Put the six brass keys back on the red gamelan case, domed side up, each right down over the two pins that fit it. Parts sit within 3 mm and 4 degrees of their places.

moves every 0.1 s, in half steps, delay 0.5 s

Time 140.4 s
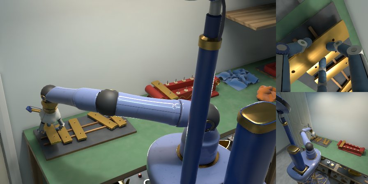C532 R410749558484593532558483580037t500468646i514510644m474516646e481669489

R585476554
R586476551
R587478553500500500500
R585478554500498500500
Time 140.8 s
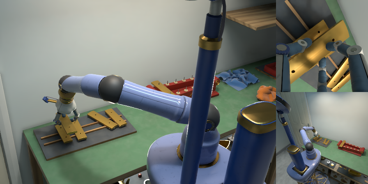C532 R425745568483593532558483580037t500468646i514510644m474516646e485655489

R585478554
R587478553502500499500e528468541
R586478551
R586476551
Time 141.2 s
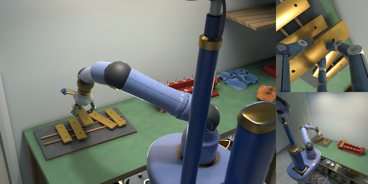C532 R443741579483593533557482580038t500468646i515509643m474516646e489645494

R587476553500498500500
R587478553
R584480552
R584484552e534488545
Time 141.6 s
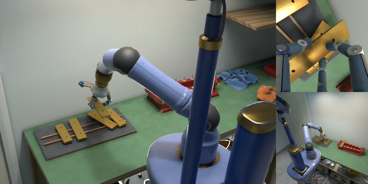C532 R461737591482592534557482580038t500468646i515509643m474516646e496636504

R587486553502500499500e534492545
R587488553e537494548
R587490553e538496551
R587494553500498500500e538500551
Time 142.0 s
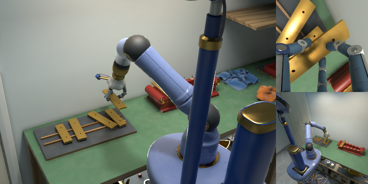C532 R481733604481592534556481581038t500468646i515509643m474516646e504629514

R587496553502498499500e538504551
R587496553e540508549
R586494551e540512549
R588494550501500502500e540516549
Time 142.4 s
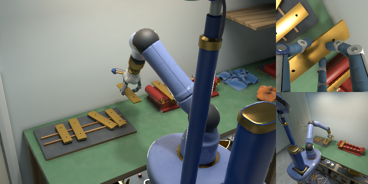C532 R500731615481592535556480581038t500468646i515509643m474516646e512626525

R587494553503498501500
R587494553
R587494553
R586494551
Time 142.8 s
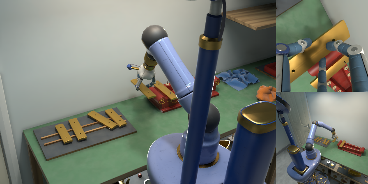C532 R518731627481592535555480581038t500468646i515509643m474516646e520627536

R580498547
R574502543502500499500
R559506534e533530534
R546508527e524528527
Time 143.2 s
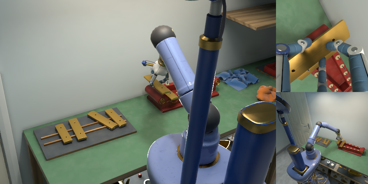C532 R536731639480591536554480582038t500468646i515509643m473516646e529631546

R529514518e517524521
R519518509e513520516
R508512503
hold
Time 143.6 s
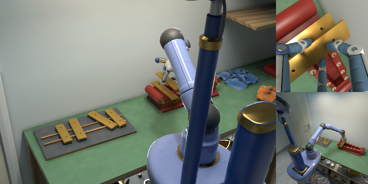C532 R553732649480591536554479582038t500468646i515509643m473516646e539637556

R501494497500500500500
hold
hold
R499498498497500497500
